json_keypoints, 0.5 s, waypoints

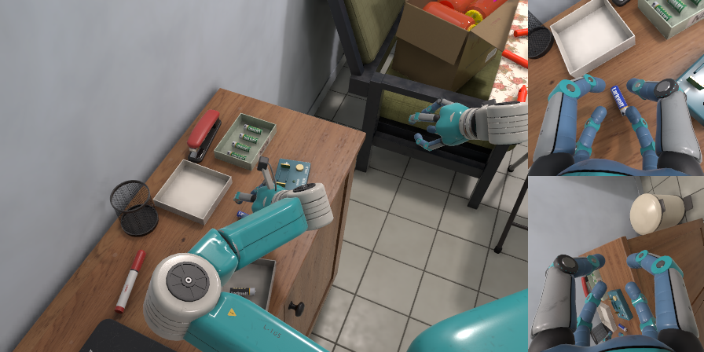R 576 -93 133, 74 22 -64, -64 55 -54, 38, tips 0 -26 123, 26 0 124, 0 26 123, -25 0 124. L 554 310 61, 65 34 -68, 70 -61 37, 38, tips 0 25 123, 25 0 123, 0 -26 123, -26 0 123. Camera -46 456 926, 60 -18 -78, -33 -94 -4
{"right": {"points": [487.4, -119.6, 209.8, 594.3, -109.4, 148.7, 557.2, -77.4, 117.1], "thumb": [0.0, -25.9, 123.3], "index": [25.5, 0.0, 123.5], "middle": [0.0, 25.8, 123.4], "ring": [-25.3, 0.0, 123.5]}, "left": {"points": [475.4, 269.6, 142.8, 573.8, 292.1, 71.8, 533.4, 327.7, 50.6], "thumb": [0.0, 25.5, 123.0], "index": [25.4, 0.0, 123.0], "middle": [0.0, -25.9, 122.9], "ring": [-25.9, 0.0, 122.8]}}

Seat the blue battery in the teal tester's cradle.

{"right": {"points": [487.5, -119.5, 209.8, 594.3, -109.3, 148.7, 557.3, -77.4, 117.1], "thumb": [0.0, -25.1, 123.3], "index": [25.1, 0.0, 123.5], "middle": [0.0, 25.9, 123.3], "ring": [-24.7, 0.0, 123.4]}, "left": {"points": [510.5, 302.6, 168.3, 569.8, 286.2, 61.2, 546.4, 339.0, 55.8], "thumb": [0.0, 25.6, 122.9], "index": [25.3, 0.0, 123.0], "middle": [0.0, -26.0, 122.8], "ring": [-26.1, 0.0, 122.7]}}
